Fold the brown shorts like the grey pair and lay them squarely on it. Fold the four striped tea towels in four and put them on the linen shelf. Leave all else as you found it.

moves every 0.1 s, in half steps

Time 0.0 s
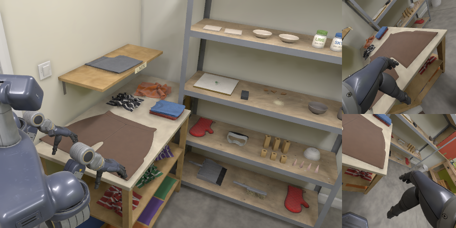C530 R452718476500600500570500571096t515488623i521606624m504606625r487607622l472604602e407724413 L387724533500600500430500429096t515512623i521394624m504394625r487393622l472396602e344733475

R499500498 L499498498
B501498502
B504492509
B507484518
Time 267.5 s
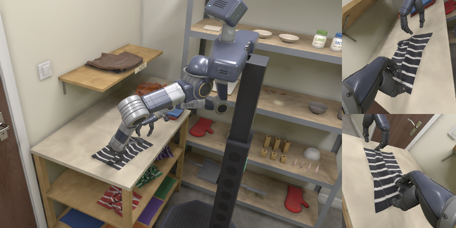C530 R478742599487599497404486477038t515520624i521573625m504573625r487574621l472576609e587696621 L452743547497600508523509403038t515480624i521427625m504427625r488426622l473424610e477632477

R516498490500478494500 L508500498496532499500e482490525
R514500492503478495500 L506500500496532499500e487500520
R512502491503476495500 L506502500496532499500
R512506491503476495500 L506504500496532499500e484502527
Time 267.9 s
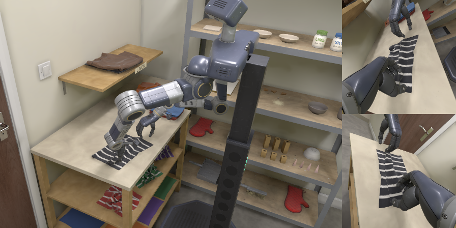C530 R481742596492600497409491460038t515520624i521573625m504573625r487574621l472576609e585696620 L453744546500600505499505400038t515480624i521427625m504427625r488426622l473424610e473630483

R512508491503476495500 L504504501496532501500
R512510491503476495500 L505506503498534501500e490508523
R512512491503474495500 L505508505498534501500e490518523
R512512491503478495500 L505508503496528501500e492516519
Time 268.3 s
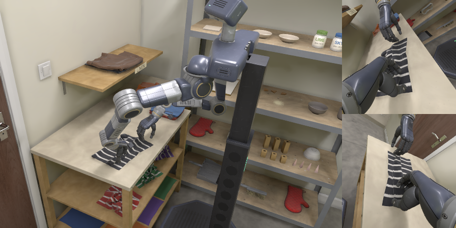C530 R483745594496600498418496443038t515520624i521573625m504573625r487574621l472576609e582696618 L454745547501600503473503404038t515480624i521427625m504427625r488426622l473424610e471632488

R510510491501484496500 L505506503496522501500e494514516
R505504495499490498500 L502502501498514501500
R504502499
hold
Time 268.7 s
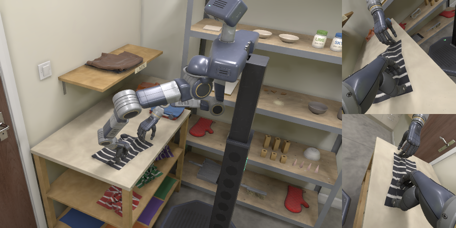C530 R484746593498600499423497436038t515520624i521573625m504573625r487574621l472576609e581697617 L454746547501600501463501407038t515480624i521427625m504427625r488426622l473424610e470633490

R502500501500500500500
hold
hold
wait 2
R502500501 L503500503
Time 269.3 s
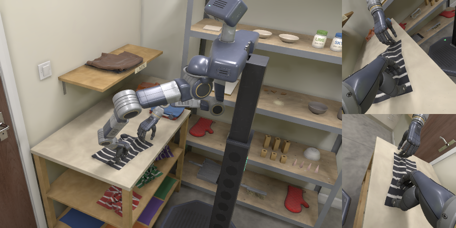C530 R484746593498600499423498436038t515520624i521573625m504573625r487574621l472576609e581697617 L454746547501600501463501407038t515480624i521427625m504427625r488426622l473424610e470633490

hold
hold
hold
R502504501500498500500 L500502500500502500500
R502510501500494500500 L500508500500504500500e502518501
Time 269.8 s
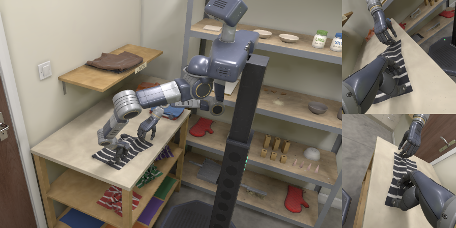C530 R485747593498600499424498435038t515520624i521573625m504573625r487574621l472576609e581697617 L454747547501600501462501408038t515480624i521427625m504427625r488426622l473424610e470634490

R503516503500492500500 L500514500500504500500e506526498
R503518503500492500500 L497518497500506500500e503528505
R502520501500490500500 L499520498500508500500e503528510
R502520499501490502500 L500520500501506502500e504530507
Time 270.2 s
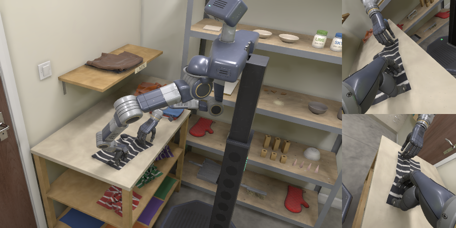C530 R485752593498600499428498430038t515520624i521573625m504573625r487574621l472576609e579697616 L453752546501600501457502410038t515480624i521427625m504427625r488426622l473424610e471640491

R504522501501492502500 L501520502500506500500e508530506
R504522501500494500500 L502520499e506530507
R502516501500496500500 L502516499500502500500e505524505
R502510501 L502512501e507518502
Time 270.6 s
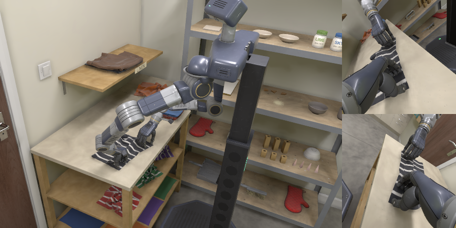C530 R485755593498600499431498427038t515520624i521573625m504573625r487574621l472576609e578697615 L453755546501600501455502411038t516479624i521427625m504427625r488426622l473424610e473645491

R502508501
hold
Rt500501500
hold
Rt500504500i500495500m500496500r500496500l500496500 Lt499497500i500504500m500504500r500504500l500502500
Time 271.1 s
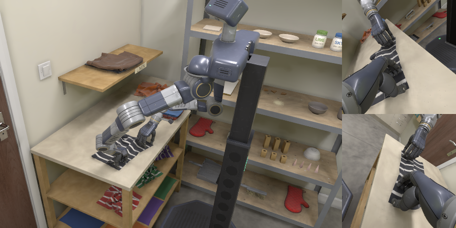C530 R485755593498600499431498427038t516520624i521573625m504573625r487573621l472576609e577696615 L453755546501600501455501411038t516480624i521427625m504427625r488426622l473424610e473646491

Rt499505500m500495500r500495500l500495500 Lt499496500r500505500l500503500
R502506501498500501500i500495500m500495500l500495500 L502506499i500504500m500505500r500505500e507514496
R502508501497500503500i500494500m500495500r500495500l500495500 L502506499504500499500i500504500m500505500r500505500l500504500e511520493
Rt499500500i500494500m500495500r500495500l500495500 Lt500496500i500505500m500505500r500505500l500504500e511520493
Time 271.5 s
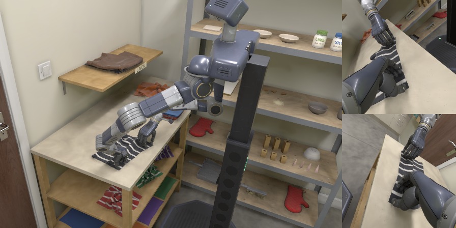C530 R485755594497600499431497428031t515521625i521566626m504567625r487567621l472570609e578696615 L453755546501600502455502411031t515478624i521432625m504433625r488433622l473428610e474647490

R502508501497500503500i500494500m500495500r500495500l500495500 L502506501504500499500t500496500m500505500r500505500l500504500
Ri500494500m500495500r500495500l500495500 Lt500501500i500505500m500505500r500505500l500505500e509520496
R502508501497500503500t500501500i500494500m500495500r500495500l500495500 L503506503505502497500i500505500m500505500r500505500l500505500
Ri500494500m500495500r500495500l500495500 Lt499501500i500505500m500505500r500505500l500506500e512522497
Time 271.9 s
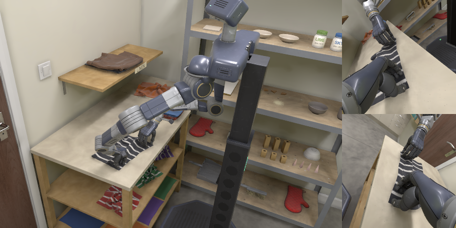C530 R485755593496600497431495428025t515519625i521559626m504560625r487561622l472563609e578696615 L453755546502600504455504411026t516479624i521438625m504439625r488439622l472434610e475649489

Ri500494500m500495500r500495500l500495500 L502508501i500505500m500505500r500505500l500506500
R502510501496498501500i500494500m500495500r500495500l500495500 L502508501504500499500i500505500m500505500r500505500l500506500
Ri500494500m500495500r500495500l500495500 Li500505500m500505500r500505500l500506500
Ri500493499m500495500r500495500l500495500 Li500505500m500505500r500505500l500506499
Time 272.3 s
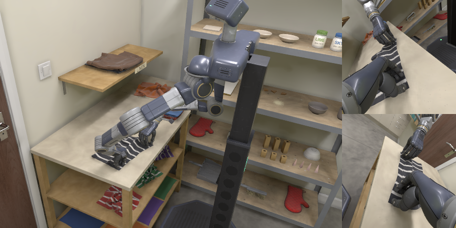C530 R485755593496600496432494427019t516520624i521553626m504555625r487555622l472557609e578697615 L453755546502600504455505411020t516479624i521443625m504445625r488445622l472441610e476651488

Ri500493498m500495500r500495500l501495500 L502508501i500505500m500505500r500505500l500506499
Rm500495500r500495500l501495500 Li500505500m500505500r500505500l500506500
Rm500495500r500495500l500494500 Li500506500m500505500r500505500l500505500
Rt499508499m500499499r500496500 Li500506499m500505500r500505500l501505500
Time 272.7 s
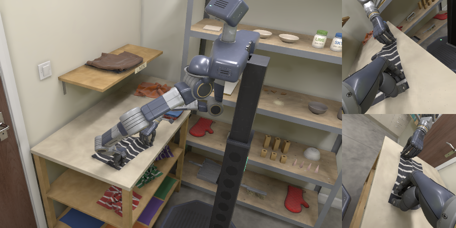C530 R485755593496600496432494427013t516520624i521546624m504549626r487549622l472551609e578697615 L453755546502600504455505411014t516479624i521449626m504451626r488451622l472448609e476651488

Rt500513499i500498500m500499499l500497500 Lt499495500i500502499m500501499
Rt499506500i500502501 Lt499490499i499503499m500502499
Rt499510499i500501500m500498500 Lt500484498i499504498m500503498l500501500
R502510499499500502500t499507500i500501501m500499501 Li500504498m500503499
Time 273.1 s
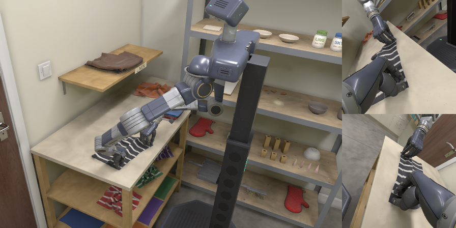C530 R485755594496600496432494427010t516522625i521547624m504548625r487547622l472549609e578697615 L452755546502600504455505411003t516473624i520455623m504454624r488454622l473451609e476651488

Rt499511499i500498499m500501500 Lt499496500i501499500m500500501
Rt500515497i500496498m500500499 Lt499496500i500497501m500498501
Rt499514499i500505501m500511500r500509500l500505500 Lt499496501i500490503m500488501r499491500l499495500
R499506498500500500500t499504499i501525502m500518501r499518500l500519500 L505504505500500500500t499503501i500481502m500479501r499482500l499479501
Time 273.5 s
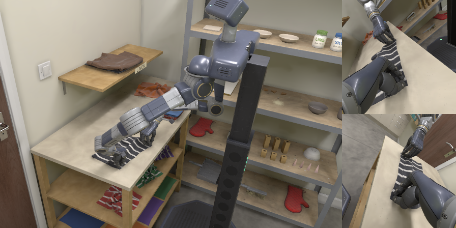C530 R485755594495600496431494427004t515529625i520544623m504553625r487551622l472551609e579697616 L453755546502600504455505411006t516471625i521450625m504449625r487450622l472449609e477651488

R499500496t499491500i501533503m500521501r500523500l500528500 L508500506498500501500t499512500i500475502m500476501r499476500l499475501
R498498494501500498500t499488500i500525501m500513500l500523500 L508496506498500501500t499514500m500485500r501483500l500481500e501500496
R499494498t500487499i500514500m500512500r501510500 L506492507498500501500t500514499i500486500m500488500r501490500l501491499
R501488498502500499500t500490499m500507500r501507500l500504499 L507488504498500501500r501493500l501494499
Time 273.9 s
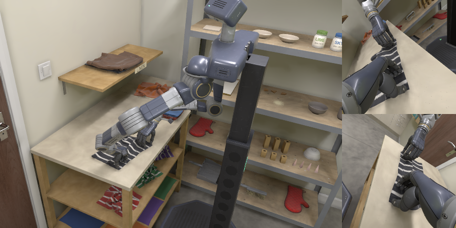C530 R484755593497600498431497428040t515518624i521574626m504572625r487572622l472577610e578697615 L453754547502600502455503411043t515485624i521427626m504427625r488429622l472426610e476650487

R504488499502500499500t501497500 L507488504497500503500t501500500
R504492499t500501501 L505492503t500497501m500499500
Rt500503501 L504496501500500500500
Lt500497500
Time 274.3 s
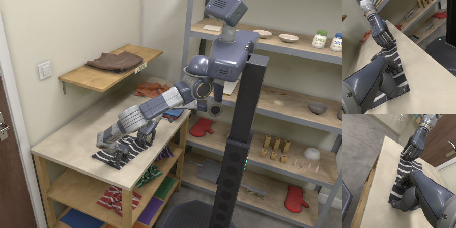C530 R484753593498600499431497427043t515517625i521575626m504575625r488576622l472577609e578697615 L454753547501600501455501411043t515483625i521425626m504425626r488425622l472422609e476648487

L501500502
hold
hold
R502500501
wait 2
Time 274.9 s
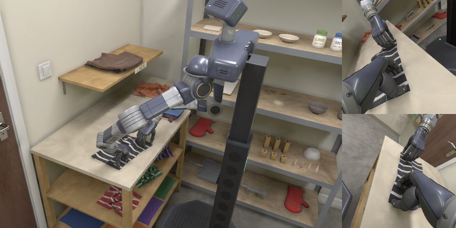C530 R484753593498600499431497427042t515518625i521575626m504575625r488576622l472577609e578697615 L454753547501600501455502411042t515481624i521425626m504425626r488425622l472422609e476648487

R498502499502498499500 L500504500500502500500
R495506497501496498500 L496508499498504501500
R498510499e488498487 L498512499
R502514501 L500512500
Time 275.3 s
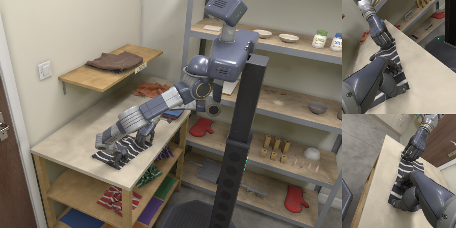C530 R483755592499600499433499426042t515518625i521575626m504575625r488576622l472577609e576697614 L453755547501600501453501412042t515481624i521425626m504425626r488425622l472422609e476649489

L502506501
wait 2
Rt501500500
Rt501505500i500495500m500496500r500496500l501495500 Lt500496500i500505500m500504500r500505500l500504500
Rt501511500i500494500m500489500r500489500l501494500 Lt500489500i500506500m500511500r500506500l500511500
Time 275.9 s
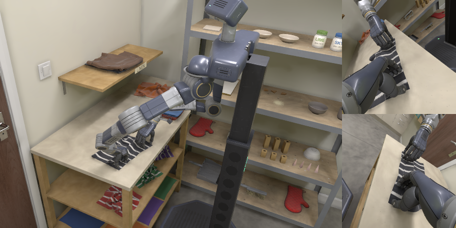C530 R483755592499600499433499426041t514518624i521574626m504575625r488575622l472577609e575696613 L453755547501600500453501412042t515482624i521425626m504425626r488425622l472423609e476650489

Ri500494500l500494500 Li500506500m500505500l500507500
Rt500506500i500493500m500495500r500494500l500495500 Lt500494500i500507500m500506500r500506500l501505500
Rt500506500m500498500r500498500l500495500 Li500503499m500502499r500508500l501505500
Rt501506498i500496499m500498499r500495500l500491500 Lt500492498i500505499m500504499r500508500l500506500
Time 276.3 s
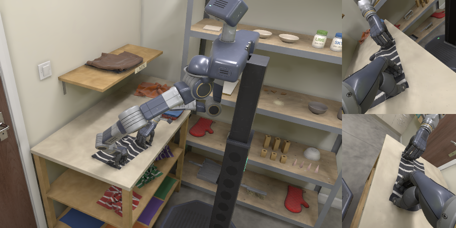C530 R483755593499600499432499426026t515524625i521566626m504565625r488566622l472569609e575696613 L453755547501600500453500412030t515477625i521432626m504433626r488434622l473432609e476650489

Rt501513497i500494498m500496499r500494500 Lt501486497i500507498m500505499
Rt501517496i500493498m500495499r500494500l500494500 L504504501t501483496i500507498m500505499l500503500
Rm500496499
Rl500498500 Lt501492498i500505499m500503499r500502500l500502500
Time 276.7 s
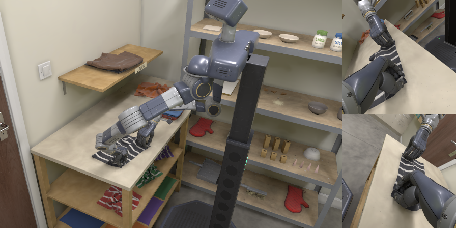C530 R483756592499600499433499426006t516539622i521560624m504561624r488559622l472561609e575696613 L453756547501600500453501412009t516462622i521438624m504438624r488439622l472437609e476650489

Rt500501500m500498500r500498500l500498500 Ll500502500
Rt500496501r500497500l500497500 Lt500499500m500502500r500503500l500502500
Rt500495502i500501501 Lt499503501l500502500
Rt500495502m500500501 Lt499505502i500499501m500501501r500502500l500502500
